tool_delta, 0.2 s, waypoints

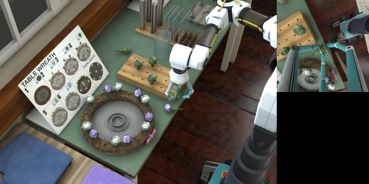R 170 1346 1041, 5 99 9, 9 9 -99, 32, tips 0 -20 198, 21 12 199, -19 12 199. Base. Camera 2229, 0 78 62, 100 1 0

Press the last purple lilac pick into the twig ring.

R457436484500500493485t500513496i479487492m520491493 B500500500
